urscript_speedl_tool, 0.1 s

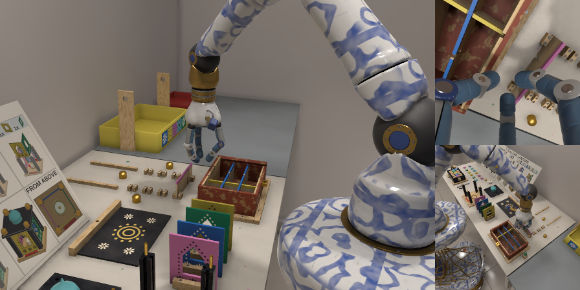R -23 391 924, 0 100 0, -97 0 23, 20, tips 0 -18 146, 15 9 146, -15 9 146. Base. Camera 1273, 2 36 93, 100 -4 0

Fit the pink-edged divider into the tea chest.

speedl(in_tool([0.006, 0.121, 0.015, 0.00, 0.00, 0.00]), a=5)
rq_move(220)
set_thumb([0.000, 0.000, 0.000])
set_index([0.000, 0.000, 0.000])
set_middle([0.000, 0.000, 0.000])
set_base([0.000, 0.000, 0.00])
